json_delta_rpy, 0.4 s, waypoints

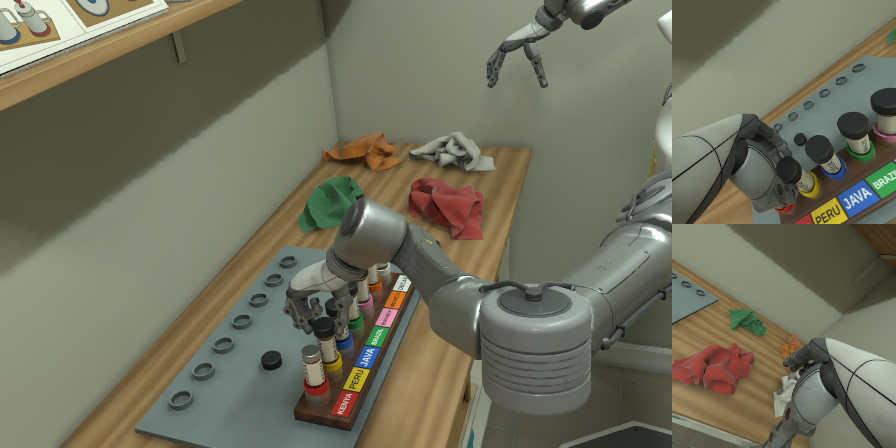R 471 -399 1102, 0 0 -100, 100 0 0, 104, tips 9 -10 133, 25 112 135, 7 113 135, -11 113 131. L 562 409 946, 0 0 -100, -99 -14 0, 36, tips 14 -24 134, 26 -76 136, 7 -76 135, -11 -46 60. Base. Camera 64 1085 1602, 48 -73 -49, -86 -49 -12

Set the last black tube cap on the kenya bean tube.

{"right": {"position": {"x": 0.2, "y": -0.7, "z": -0.3}, "rotation": {"roll": 0.1, "pitch": -0.1, "yaw": 0.0}}, "left": {"position": {"x": 20.9, "y": -6.8, "z": 35.7}, "rotation": {"roll": 0.1, "pitch": 0.2, "yaw": -0.3}, "grip": 0.51, "thumb": {"thumb_x": -1.0, "thumb_y": 8.0, "thumb_z": 0.0}, "index": {"index_x": 0.0, "index_y": -9.0, "index_z": 0.0}, "middle": {"middle_x": 0.0, "middle_y": -9.0, "middle_z": 0.0}, "ring": {"ring_x": 0.1, "ring_y": 2.0, "ring_z": 9.0}}, "base": {"forward": -0.1, "left": 0.1, "turn_left": 0.0}}
